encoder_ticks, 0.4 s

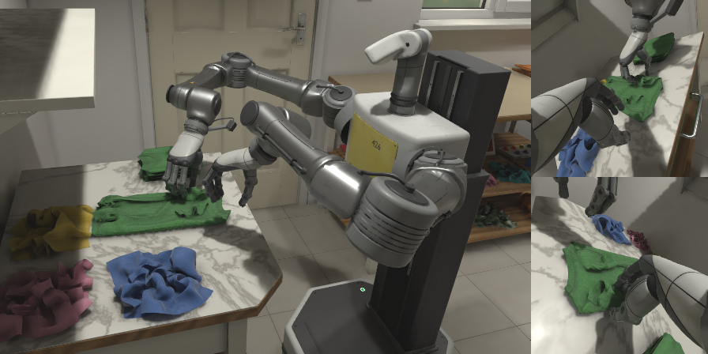R joints 76 71 -66 110 -90 49 -170, 574 -135 827, 6 7 -100, 67 74 9, 39, tips 14 24 134, 25 79 135, 6 79 135, -12 78 131. L joints 94 63 -66 121 -100 63 -132, 502 46 900, 7 -5 -100, -78 62 -9, 43, tips 14 -22 134, 25 -80 135, 7 -80 135, -11 -81 132. Torso joints 478. Base. Camera 739 922 1457, -30 -82 -49, -95 31 5
2910,2857,1302,3299,1020,2607,114,39,14,24,134,25,79,135,6,79,135,-12,78,131,3114,2767,1296,3430,910,2770,542,43,14,-22,134,25,-80,135,7,-80,135,-11,-81,132,478,0,0,2048

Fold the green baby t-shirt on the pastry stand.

2910,2857,1302,3299,1019,2606,114,25,15,35,132,24,71,135,6,74,135,-12,71,131,3114,2767,1296,3430,910,2770,542,43,14,-22,134,25,-80,135,7,-81,135,-11,-80,132,478,0,0,2048
